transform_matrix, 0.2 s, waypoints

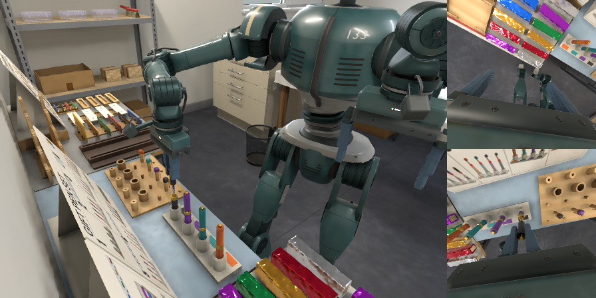R 441 -221 943, 0 0 -100, -26 -96 0, 15. L 371 200 1101, 0 0 -100, 0 -100 0, 110. Base. Camera 837 224 1355, -70 -51 -51, -60 80 2
right matrix: 0.964 -0.264 0.001 0.441 -0.264 -0.964 -0.002 -0.221 0.002 0.001 -1.000 0.943; gripper: 0.015
left matrix: 1.000 0.002 0.000 0.371 0.002 -1.000 0.000 0.200 0.000 0.000 -1.000 1.101; gripper: 0.110
base: 0.000 0.000 0.000

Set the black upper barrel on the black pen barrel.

right matrix: 0.964 -0.265 0.001 0.441 -0.265 -0.964 -0.002 -0.221 0.001 0.001 -1.000 0.933; gripper: 0.000
